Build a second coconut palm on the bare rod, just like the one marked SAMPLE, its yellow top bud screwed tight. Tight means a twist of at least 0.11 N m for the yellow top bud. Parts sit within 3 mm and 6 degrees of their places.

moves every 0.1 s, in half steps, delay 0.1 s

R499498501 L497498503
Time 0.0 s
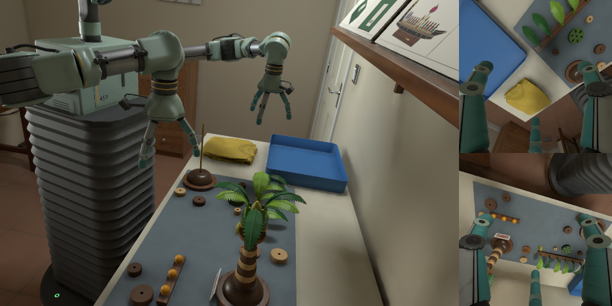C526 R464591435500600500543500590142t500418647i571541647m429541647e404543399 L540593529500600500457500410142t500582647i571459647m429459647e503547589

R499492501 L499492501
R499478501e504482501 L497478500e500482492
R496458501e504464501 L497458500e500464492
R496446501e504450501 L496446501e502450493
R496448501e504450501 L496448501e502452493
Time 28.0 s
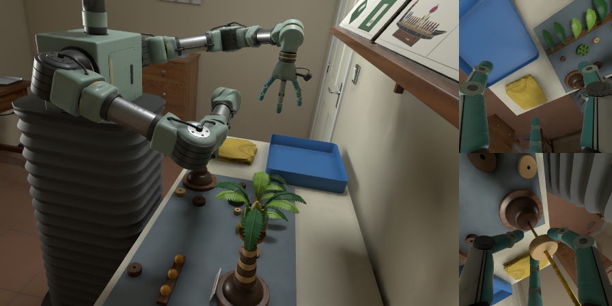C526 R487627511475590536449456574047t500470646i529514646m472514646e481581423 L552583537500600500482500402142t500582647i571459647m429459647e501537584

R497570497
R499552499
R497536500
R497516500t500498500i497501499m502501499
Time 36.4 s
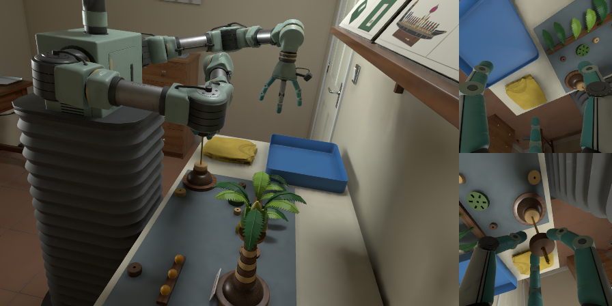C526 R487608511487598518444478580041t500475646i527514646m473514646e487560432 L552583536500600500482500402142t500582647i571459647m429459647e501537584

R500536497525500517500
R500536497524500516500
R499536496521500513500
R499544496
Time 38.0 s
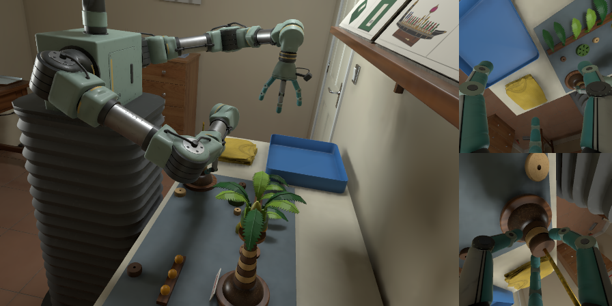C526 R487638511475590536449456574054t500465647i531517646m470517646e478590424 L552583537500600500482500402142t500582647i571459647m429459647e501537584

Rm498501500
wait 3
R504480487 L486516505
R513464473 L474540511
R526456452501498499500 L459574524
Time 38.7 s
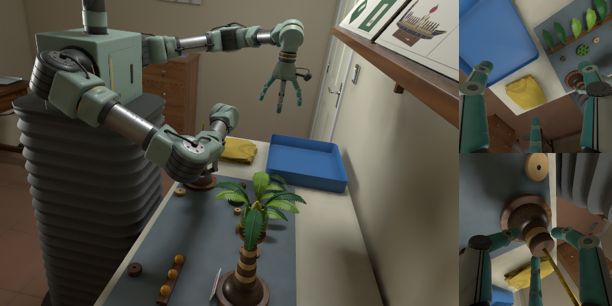C526 R487638511475590536449456574060t500462647i533519646m467519646e478589423 L551583537500600500481500402142t500582647i571459647m429459647e501537585

R532464435499494496500t500503500i497498500m503498500 L447594529
R519484425496482487500t500504499i496498499m504498499 L440608533
R495504424490468479500t500503500i498499500m502499500 L437614533
R467526426485452470500t500504499i497498499m503498499 L437614533
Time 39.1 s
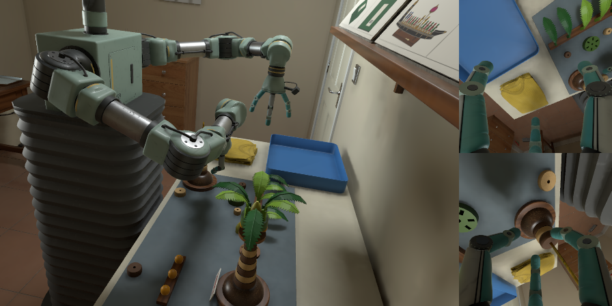C526 R492632501477591534445459572056t500464647i531518646m469518646e478583416 L544599542500600500482500402142t500582647i571459647m429459647e498548595

R451540430481440463500t500500501i500500501m500500501 L437610533
R440544450479436464500t500499500 L446596530
R435542474478438469500 L454580525
R432536502478444474500 L467556518
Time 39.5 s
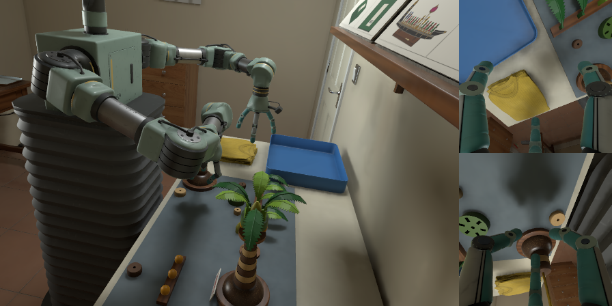C526 R486638488487597519417479552053t500466647i530517647m470517647e477578409 L533619548500600500482500402142t500582647i571459647m429459647e491560605

R435532519476448478500 L477536511
R446522525482460484500 L487518504
R460514519487472490500
R479506510494486494500
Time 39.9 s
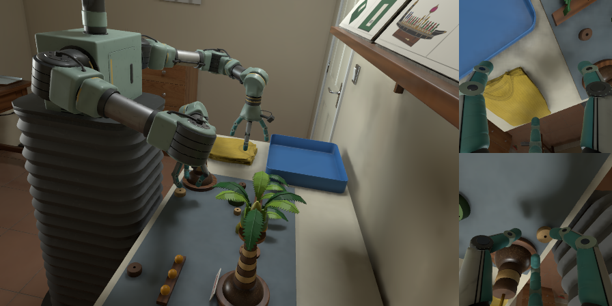C526 R475645490498600503403497524054t500465646i530517647m470518647e482575419 L529628550500600500482500402142t500582647i571459647m429459647e488565608

hold
R496498499
hold
L497496500
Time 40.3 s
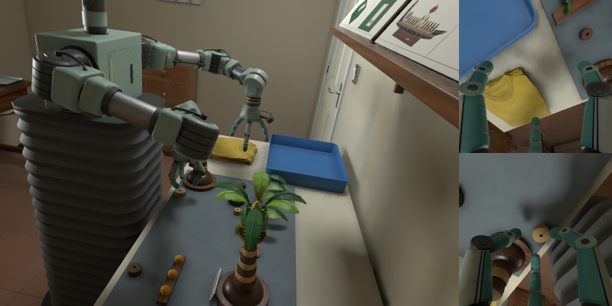C526 R473646491500600500402500518054t500465646i530517647m469518647e483575423 L529628550500600500482500402142t500582647i571459647m429459647e489565608

hold
hold
L496494499
hold
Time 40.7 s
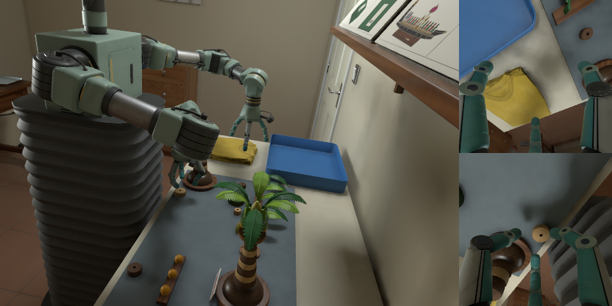C526 R473646491500600500402500518054t500465646i530517647m469518647e483575423 L529628550500600500482500402142t500582647i571459647m429459647e488565608

L496494499
hold
hold
hold
R497514500499500501500
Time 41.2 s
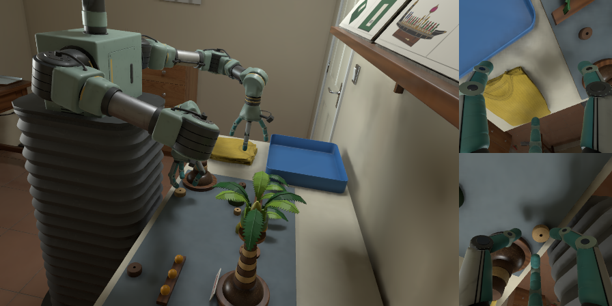C526 R473646491500600500402500518054t500465646i530517647m469518647e483575423 L528627550500600500482500402142t500582647i571459647m429459647e488564608

R499530499
R499544499
R499544499
R499536499
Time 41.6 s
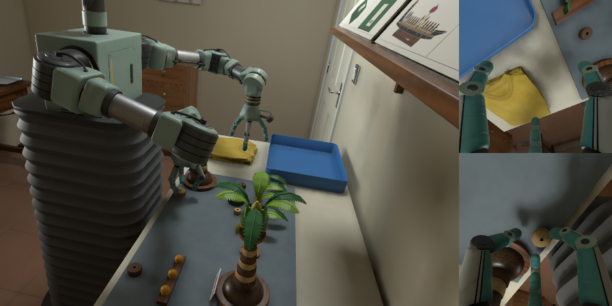C526 R473651491499600499402499518054t500465646i530517647m469518647e482578423 L528627550500600500482500402142t500582647i571459647m429459647e488564608

R496526499t500504500i496498500m504498500
R499514499t500511500i495497500m509495500
Rt500510500i495497500m505497500
R499500499t500505500i495497500m505497500
